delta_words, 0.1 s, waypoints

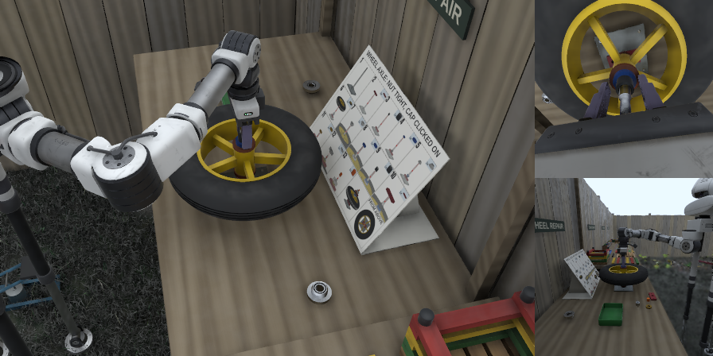R -47 833 950, 0 100 1, -24 -1 97, 46. Base. Camera 1823, 0 71 70, 100 -1 0

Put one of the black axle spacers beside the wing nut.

R right 0 tipaway 0 close 40 B500500500
